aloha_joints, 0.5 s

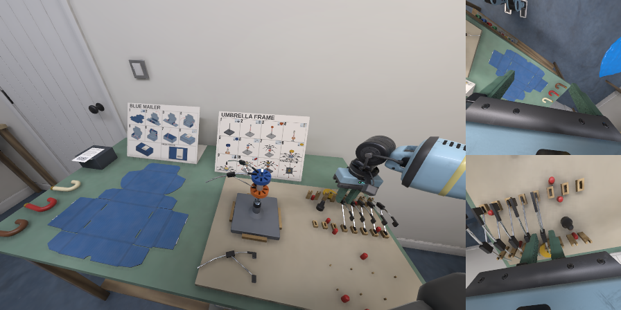R joints 116 77 -100 100 -91 82 -136, 451 -478 905, -1 1 -100, 37 93 0, 22. L joints 24 129 22 87 131 -109 12, 370 467 1291, 0 0 -100, 0 100 0, 110. Torso joints 429. Base. Head -12 36. Camera 187 -18 1355, 79 -17 -59, -21 -98 0
[0.417, 2.255, 0.386, 1.515, 2.278, -1.896, 0.209, 1.00, 2.020, 1.341, -1.751, 1.739, -1.580, 1.423, -2.370, 0.20, 0.429, 0.000, 0.000, 0.000, -0.213, 0.626]

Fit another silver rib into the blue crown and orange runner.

[0.417, 2.256, 0.386, 1.515, 2.278, -1.895, 0.208, 1.00, 1.990, 1.335, -1.759, 1.734, -1.593, 1.384, -2.365, 0.20, 0.429, 0.000, 0.000, 0.000, -0.212, 0.625]
